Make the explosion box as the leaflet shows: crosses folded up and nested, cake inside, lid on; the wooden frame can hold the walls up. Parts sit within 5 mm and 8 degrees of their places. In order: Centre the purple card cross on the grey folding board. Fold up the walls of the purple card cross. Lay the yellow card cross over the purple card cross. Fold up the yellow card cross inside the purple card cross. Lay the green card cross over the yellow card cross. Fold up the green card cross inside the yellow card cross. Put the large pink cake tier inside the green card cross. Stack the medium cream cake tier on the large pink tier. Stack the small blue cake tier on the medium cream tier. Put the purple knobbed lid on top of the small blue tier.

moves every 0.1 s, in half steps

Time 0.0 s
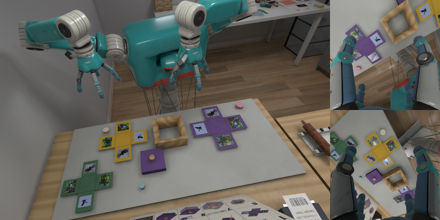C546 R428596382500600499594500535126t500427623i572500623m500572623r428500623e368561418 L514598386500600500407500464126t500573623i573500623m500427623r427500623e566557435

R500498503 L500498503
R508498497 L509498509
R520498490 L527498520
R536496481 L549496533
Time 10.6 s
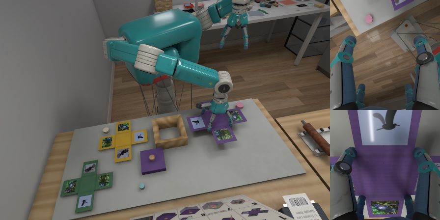C546 R543658384500600500559500581126t500430623i570500623m500570623r430500623e477582395 L570597448500600500413500450126t500573623i573500623m500427623r427500623e613559504

R419448487
R405472485e415448465
R399486484e416458470
R398496486e414466474
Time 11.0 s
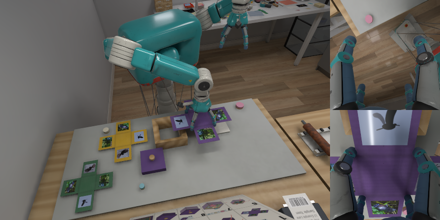C546 R522653380500600500559500581126t500430623i570500623m500570623r430500623e459570388 L570597447500600500413500450126t500573623i573500623m500427623r427500623e613559504

R398498486
R398496486
R399498484498500501500
R401500483e415484495
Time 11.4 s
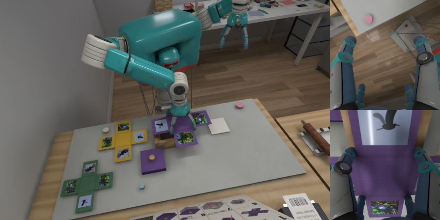C546 R500653377500600500559500581126t500430623i570500623m500570623r430500623e439565384 L570597447500600500413500450126t500573623i573500623m500427623r427500623e613559504

R405502485e418486500
R426504490e436494500
R448508493t500504501i495499501m500496501r505499501e457502499
R473506497e480502500
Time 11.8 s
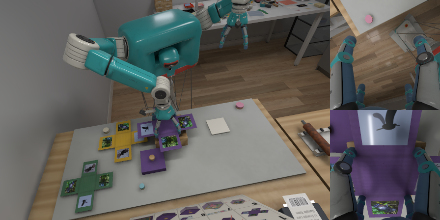C546 R486655375500600500559500581126t500430623i570500623m500570623r430500623e425564384 L570597447500600500413500450126t500573623i573500623m500427623r427500623e613559504

hold
hold
hold
R507506502
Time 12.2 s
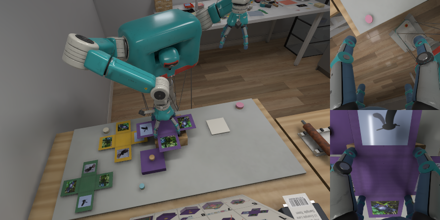C546 R485655375500600500559500581126t500431623i570500623m500570623r430500623e424564384 L570597447500600500413500450126t500573623i573500623m500427623r427500623e613559504

R516516505
R518522507
R514522505
R507512502i495499502r505499502
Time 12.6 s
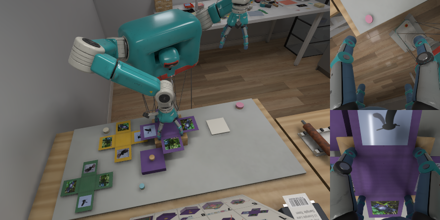C546 R489660376500600500559500581126t500431623i570500623m500570623r430500623e429567383 L570597447500600500413500450126t500573623i573500623m500427623r427500623e613559504

R501502502
Ri495499502r505499502
Ri495499502r505499502
Rt500502501i496499501m500497501r504499501
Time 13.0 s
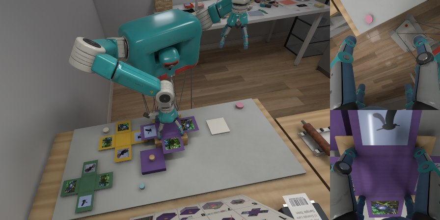C546 R489660376500600499559501581126t500431623i570500623m500570623r430500623e429567382 L570597448500600500413500450126t500573623i573500623m500427623r427500623e613559504

Rt500501500i499500500m500499500r501500500
R500496500t500499500i501500500m500501500r499500500
Rt500498500i502500500m500502500r498500500
R498492501502500499500t500496500i503500500m500503500r497500500
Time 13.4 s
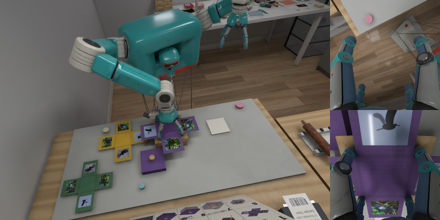C546 R489660376500600500559501581126t500429623i572500623m500572623r428500623e429567382 L570597447500600500413500450126t500573623i573500623m500427623r427500623e613559504

R498484501503500498500t500495499i504500499m500504499r496500499
R498476501503500498500t500495498i505500498m500505498r495500498
R499470498505500496500
R499470498506500495500i502500499m500502499r498500499
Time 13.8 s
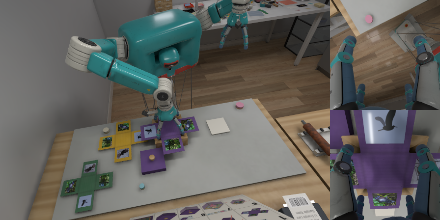C546 R489655375502600503559496581126t500424621i576500621m500576621r424500621e426566383 L570597448500600500413500450126t500573623i573500623m500427623r427500623e613559504

R497482500505500496500
hold
hold
hold
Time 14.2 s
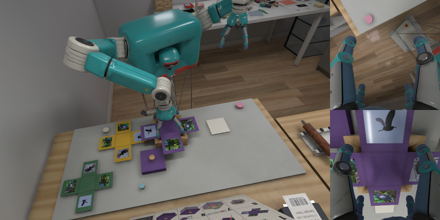C546 R489654375503600504559495581126t500423621i576500621m500577621r424500621e424566383 L570597447500600500413500450126t500573623i573500623m500427623r427500623e613559504

Rt500505503i497500501m500497502r503500501
Rt500525509i488500506m500484507r516500507
Rt500553510i463500511m500466511r535500511
Rt500575499i452500509m500449508r554500508
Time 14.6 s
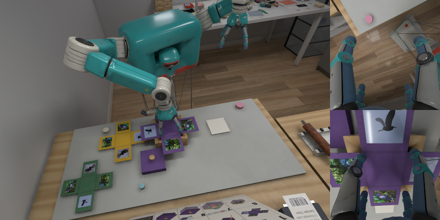C546 R489654375503600504559495581088t500457632i559500629m500558629r442500629e424566383 L570597447500600500413500450126t500573623i573500623m500427623r427500623e613559504

Rt500578481i455500505m500459505r542500505
Rt500551480r526500501
Ri486500499
Rt500509493i492500499m500491499r509500498
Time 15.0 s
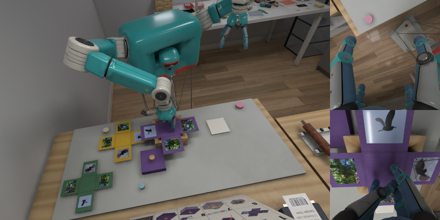C546 R489654375503600504559495581000t500519614i523500631m500527632r475500632e424566383 L570597447500600500413500450126t500573623i573500623m500427623r427500623e613559504

Rt500506495i494500499m500491499
R500504503m500492499
R500516503m500495499e510504497
R498528501t500503498e514510495
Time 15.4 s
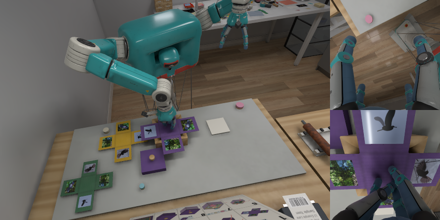C546 R489657375503600504559495581000t500518615i518500631m500527632r482500630e425566383 L570597447500600500413500450126t500573623i573500623m500427623r427500623e613559504

R500532500t500504497e512514493
R498534501t500504496m500495498r499500501
R498536501m500495498
R500538500t500504496m500496498r500500501
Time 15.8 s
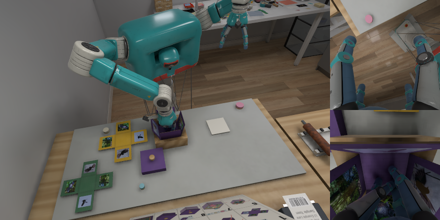C546 R489664376503600504559495581000t500517616i519500631m500526632r483500631e427569381 L570597448500600500413500450126t500573623i573500623m500427623r427500623e613559504

R500542500t500506494
R500536500r498500500
R498524501t500504496i499500500m500499498
R498512501t500504496m500498499r497500500
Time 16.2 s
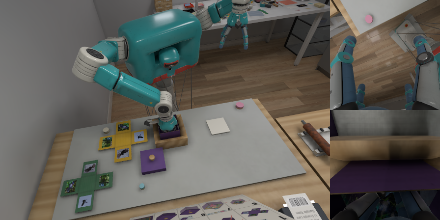C546 R489671375503600504559495581000t500521612i518500631m500525630r485500630e430574380 L570597447500600500413500450126t500573623i573500623m500427623r427500623e613559504

Rm500497499r497500501
Rt500502499r497500501
Rr496500501
Ri501500500r499500500
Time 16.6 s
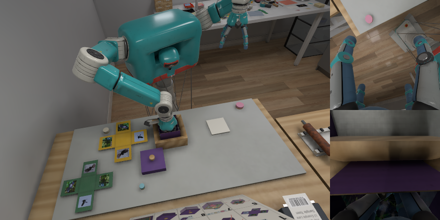C546 R489671375503600504559495581000t500521612i518500631m500525630r483500631e430574380 L570597448500600500413500450126t500573623i573500623m500427623r427500623e613559504

R498490501t500503497r498500500
R498470501e493480508
R498440501i499500500r499500500e485464513
R500412503t500503497i499500500e476456518
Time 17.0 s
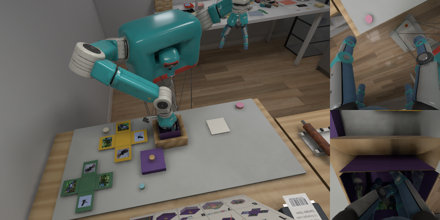C546 R489663375503600504559495581000t500522611i518500631m500525630r482500631e428570381 L570597447500600500413500450126t500573623i573500623m500427623r427500623e613559504

R498400501t500501499e470454520
R494406502e470460520
R474424499e460468520
R440452496498500501500
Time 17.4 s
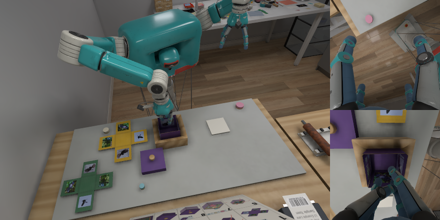C546 R485645375503600504559495581000t500521612i517500631m500525630r482500631e421561385 L570597447500600500413500450126t500573623i573500623m500427623r427500623e613559504

R415476495t500502498
R400496496498500501500m500496499
R396512494497500502500
R399522494e416516527
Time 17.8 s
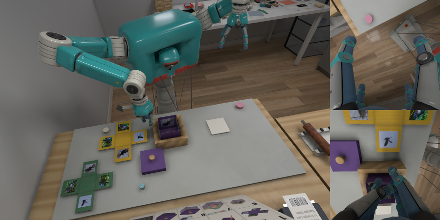C546 R463645374502600502559497581000t500521612i517500631m500524630r482500631e401563390 L570597447500600500413500450126t500573623i573500623m500427623r427500623e613559504

R402530495498500501500e421524528
R405540495497500502500e418540527
R408550496
R414554494
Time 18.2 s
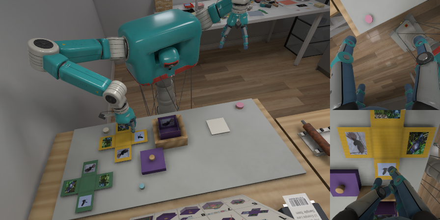C546 R443655373501600501559498581000t500521612i517500631m500524630r482500631e383570397 L570597447500600500413500450126t500573623i573500623m500427623r427500623e613559504

R428550496498500501500e453536524
R446538497e464530519
R467522499498500501500e481514511
R487508499
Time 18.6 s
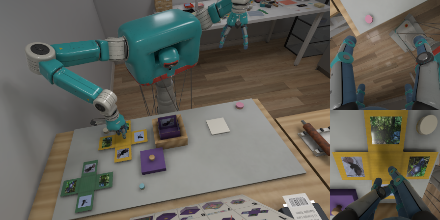C546 R432663372500600500559500581000t500521612i517500631m500524630r482500631e375576401 L570597447500600500413500450126t500573623i573500623m500427623r427500623e613559504

hold
R498496501
hold
hold
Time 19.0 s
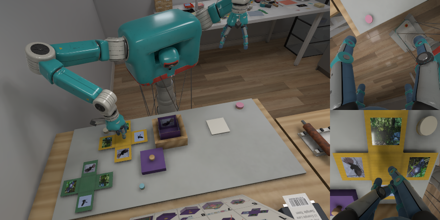C546 R432663372500600500559500581000t500521612i517500631m500524630r482500631e375576401 L570597448500600500413500450126t500573623i573500623m500427623r427500623e613559504

Rt500498502i503500500m500499500r497500500
R500498500t500477515i517500502m500513501r483500502
Rt500449521i537500499m500533499r464500499
Rt500425515i548500494m500545494r453500494
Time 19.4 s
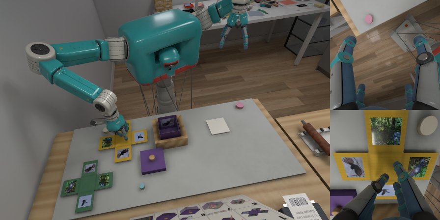C546 R432663372500600500559500581039t500489629i538500632m500542631r462500632e375575401 L570597447500600500413500450126t500573623i573500623m500427623r427500623e613559504

Rt500426499i542500491m500540492r459500491
Rm500525492
hold
Rt500490495m500504498
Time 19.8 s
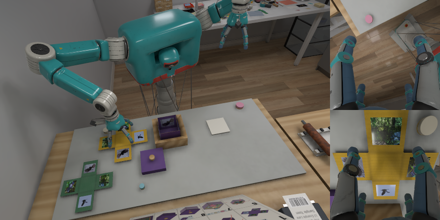C546 R432663372500600500559500581126t500429625i572500624m500573623r429500624e375575401 L570597447500600500413500450126t500573623i573500623m500427623r427500623e613559504

Rm500501500
R500504503t500501499i498500500m500496501r502500500
R500516503t500504501i495500501m500494502r504500501
R500526503t500502501i498500501m500497501r501500501
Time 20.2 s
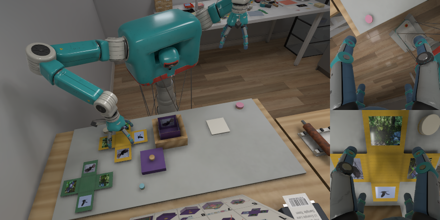C546 R432666372500600500559500581126t500429624i569500624m500569624r431500624e376576401 L570597448500600500413500450126t500573623i573500623m500427623r427500623e613559504

R498532501t500503501i496500501m500496501r503500501
R498534501t500501500i499500500m500499500r501500500
R500530503t500502501i497500501m500497501r504500501
R500520503t500501500i499500500
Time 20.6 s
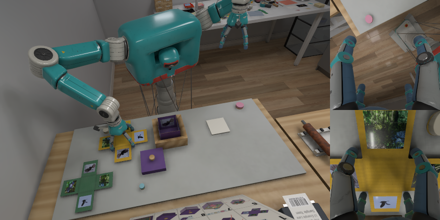C546 R432673373500600500559500581123t500431625i567500625m500567625r433500625e378578398 L570597447500600500413500450126t500573623i573500623m500427623r427500623e613559504

Ri499500500r502500500
hold
Ri499500500
Rt500501500m500499500r501500500
Rt500502500i498500500
R500496500m500498500
Ri498500500r502500500
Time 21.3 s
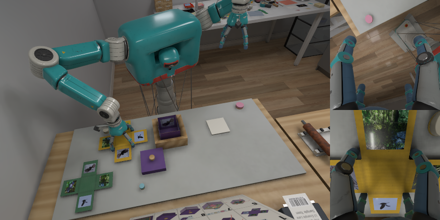C546 R432673373500600500559500581118t500433624i565500625m500565625r435500625e378578397 L570597447500600500413500450126t500573623i573500623m500427623r427500623e613559504

R500496500t500502500i498500500
Rm500499499r502500500
Ri499500500
Rt500501500i499500500m500498500r502500500
Rt500502499i501500498m500502498r499500498
Rt500504499i499500498m500499498r500500498
Rt500504499r501500499
Rt500504499i497500499m500497499r503500499
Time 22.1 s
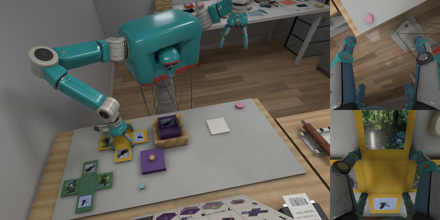C546 R432673372500600500559500581111t500438623i563500623m500563623r438500623e378578397 L570597447500600500413500450126t500573623i573500623m500427623r427500623e613559504

Rt500501500i495500500m500495500r505500500
Rt500499500i499500500m500498500r501500500
Rt500503501i495500501m500494501r504500501
Rm500495501
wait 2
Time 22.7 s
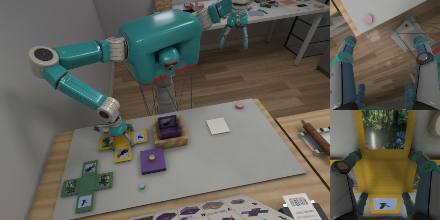C546 R432673373500600500559500581109t500439623i561500623m500561623r439500623e378578397 L570597448500600500413500450126t500573623i573500623m500427623r427500623e613559504

R500476500
R501450502
R508422504
R522406503
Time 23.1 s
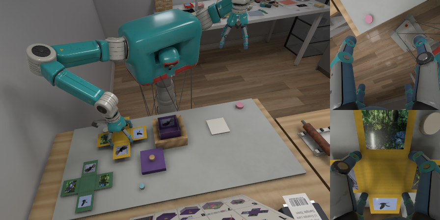C546 R433663373500600500559500581109t500439623i561500623m500561623r439500623e375576401 L570597447500600500413500450126t500573623i573500623m500427623r427500623e613559504

R550416503
R578438505
R596462506e575468453
R605478508e594468449
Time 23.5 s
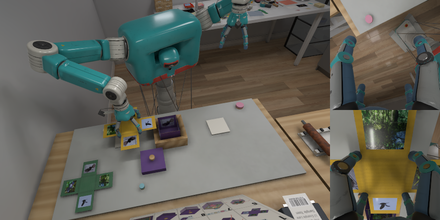C546 R448650373500600500559500581109t500439623i561500623m500561623r439500623e384570396 L570597447500600500413500450126t500573623i573500623m500427623r427500623e613559504

R608488508
R608494508500500500500
R608498508
R603498509
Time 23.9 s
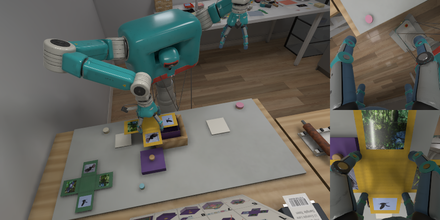C546 R472648374500600500559500581109t500439623i561500623m500561623r439500623e407567386 L570597447500600500413500450126t500573623i573500623m500427623r427500623e613559504

R582496507e581496483
R556496506i496499501r505499501e559496492
R530496503
hold
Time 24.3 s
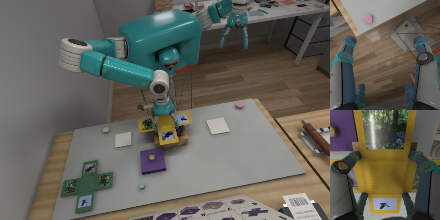C546 R486648375500600500559500581109t500439623i561500623m500561623r439500623e420566383 L570597448500600500413500450126t500573623i573500623m500427623r427500623e613559504

hold
hold
hold
R507504502
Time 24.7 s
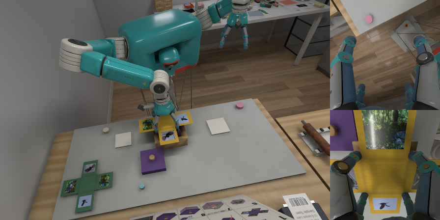C546 R486648375500600500559500581109t500439623i561500623m500561623r439500623e420566383 L570597447500600500413500450126t500573623i573500623m500427623r427500623e613559504

R512510503
R512512503i495499501r504499501
R510512503i495499501r504499501
R504508502i496499501r505499501
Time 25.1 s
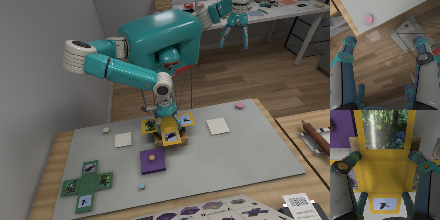C546 R488651376500600500559500581109t500439623i561500623m500561623r439500623e423568382 L570597447500600500413500450126t500573623i573500623m500427623r427500623e613559504

Ri496499501r505499501
Ri496499501r505499501
Ri496499501r505499501
Rt500502501i497499501m500497501r503499501
Rt500501500i499500500m500499500r501500500
R501494502t500499500i501500500m500501500r499500500
Rt500498500i502500500m500502500r498500500
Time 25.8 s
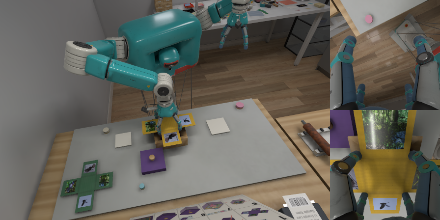C546 R489651376500600500559500581111t500438623i562500623m500562623r438500623e423568382 L570597447500600500413500450126t500573623i573500623m500427623r427500623e613559504

R498494501t500496500i504500500m500503500r497500500
R498488501t500495500i505500500m500504500r496500500
R498482501503500500500t500495500m500505500r495500500
R500478500506500498500t500497500
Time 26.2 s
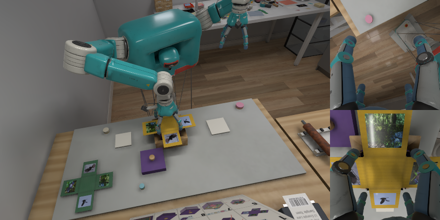C546 R489650376500600501559499581120t500433623i567500623m500566623r434500623e423568382 L570597447500600500413500450126t500573623i573500623m500427623r427500623e613559504

R499480498508500494500i501500500
R497486500
hold
hold
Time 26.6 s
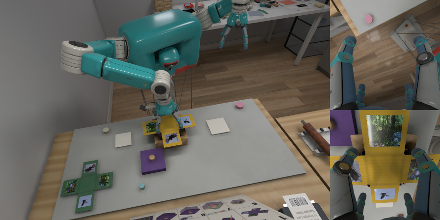C546 R489647375503600504559495581124t500431623i568500623m500569623r431500623e420568382 L570597447500600500413500450126t500573623i573500623m500427623r427500623e613559504

hold
Rt500501500m500499501r501500500
Rt500514505i494500503m500493504r507500503
Rt500540508i477500507m500473508r520500507
Rt500563502i463500508m500459507r540500508
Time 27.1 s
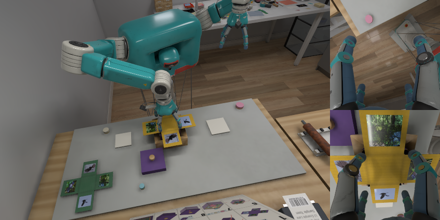C546 R489647375503600504559495581089t500455630i558500627m500556628r441500627e420568382 L570597447500600500413500450126t500573623i573500623m500427623r427500623e613559504

Rt500576484i455500505m500460505r543500505
Rt500556480i468500502m500469501r531500502
Rt500531484i483500500m500480499r515500500
Rt500510494i493500499m500491499r506500500
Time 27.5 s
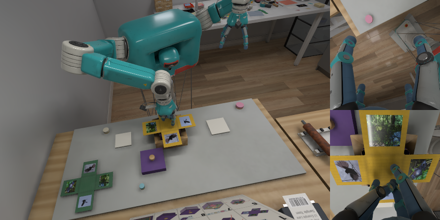C546 R489647375503600504559495581000t500518615i524500632m500524631r475500632e420568382 L570597447500600500413500450126t500573623i573500623m500427623r427500623e613559504

Rt500504497i494500499m500498500r507500499
R498500501m500498500
R498512501
R500524503
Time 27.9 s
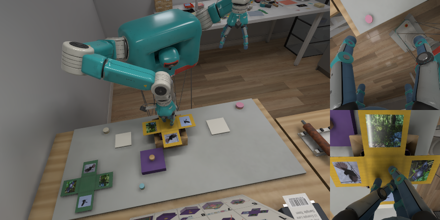C546 R489649375503600504559495581000t500519615i518500631m500525632r481500631e421568382 L570597448500600500413500450126t500573623i573500623m500427623r427500623e613559504

R501530502e509510496
R500534503e511512495
R498542501e511518492
R497542500e510516493
